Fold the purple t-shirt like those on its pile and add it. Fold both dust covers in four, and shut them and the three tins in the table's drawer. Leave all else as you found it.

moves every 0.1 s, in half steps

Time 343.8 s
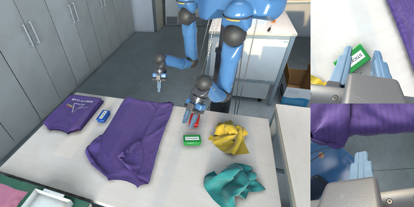C539 R488718544491590457402501522000e556697608 L525695435463587466433500574035e586698498

B502468537
B502464540
B502460544
B503456548
L499498502 B504453552
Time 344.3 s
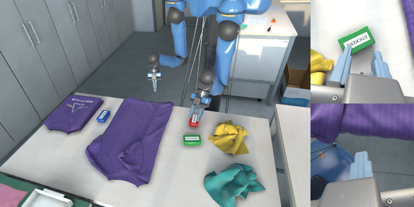C539 R481717546498590457400500505000e537697620 L536695446469586460421500562035e585698517

B504450556
B504448558
B504446561
B505443563
B505441566
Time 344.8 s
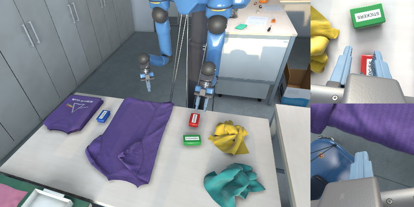C539 R470717547509590457402500481000e508697632 L547695462479586454409500541035e578698542

B505439568
B505438569
B506437570
B506437571
B506436573
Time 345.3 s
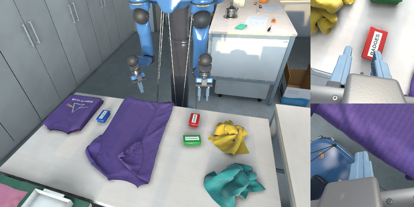C539 R457717545520590461411501455000e471697637 L554695484492586450401500515035e563698570

B506435573
B506435572
B506435572
B506436572
B505437571
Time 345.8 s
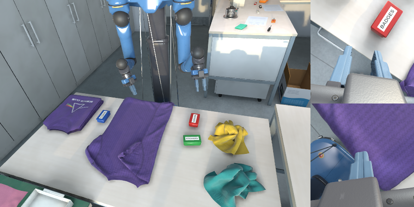C539 R445717539530590468427501432000e433697632 L555695508507586450401500487035e540698593

B505438569
B505439568
B505441566
B505443564
B505445562
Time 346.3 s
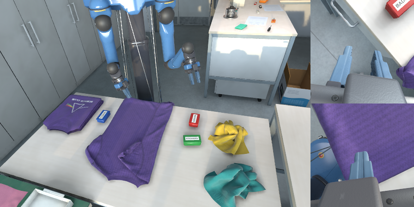C539 R436717532537590477446501416000e400697617 L550695530519586454408500462035e514698607

B504447559
B503450556
B503453553
B503456549
B503459545
